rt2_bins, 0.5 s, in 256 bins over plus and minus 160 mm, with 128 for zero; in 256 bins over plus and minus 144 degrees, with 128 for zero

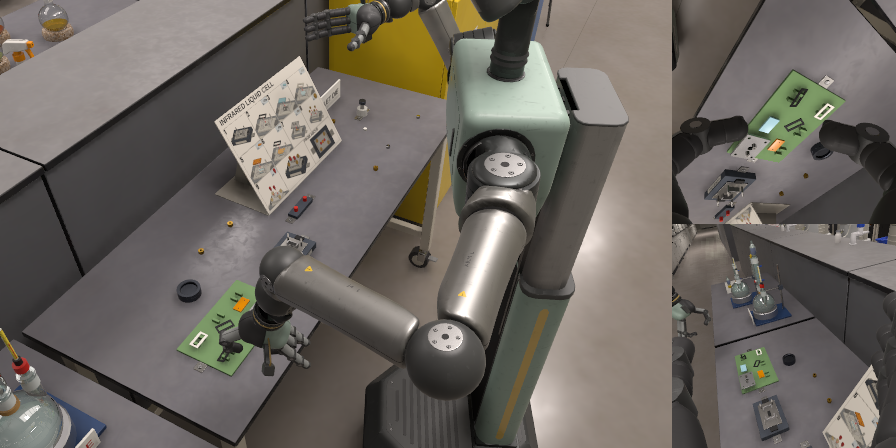R 402 -340 494, 66 74 -7, 74 -67 -5, 126, tips 0 -75 145, 23 74 147, 0 74 147, -23 74 147. L 491 347 178, 28 -16 -94, 95 18 26, 45, tips 0 32 129, 23 -100 132, 0 -31 130, -23 -100 132. Base. Camera 284 1030 1146, 6 -74 -67, -100 -8 0

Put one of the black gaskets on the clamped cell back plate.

0 128 128 128 128 128 128 0 128 128 128 128 128 128 128 128 128 128 128 128 159 94 89 139 134 88 162 128 128 128 128 129 129 128 128 128 128 129 129 128 128 128
